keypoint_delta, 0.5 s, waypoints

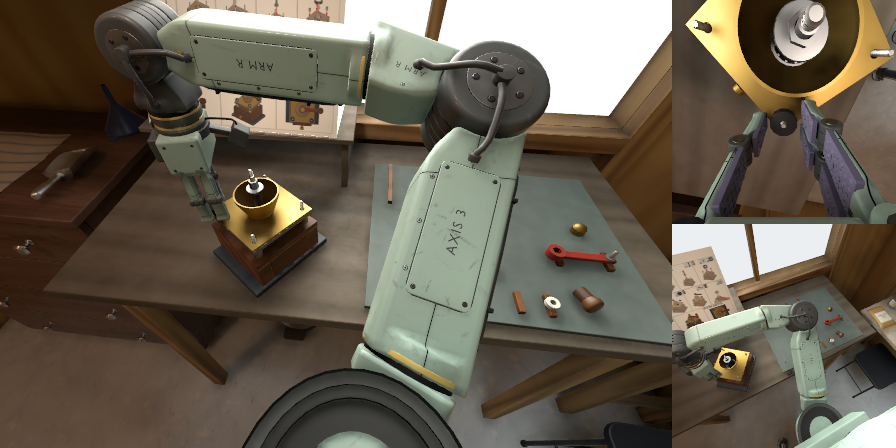R -208 353 364, 0 100 0, 16 0 -99, 34. Base. Camera 486, 0 75 67, 100 0 0

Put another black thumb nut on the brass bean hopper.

R513450485492500506509500494 B500500500
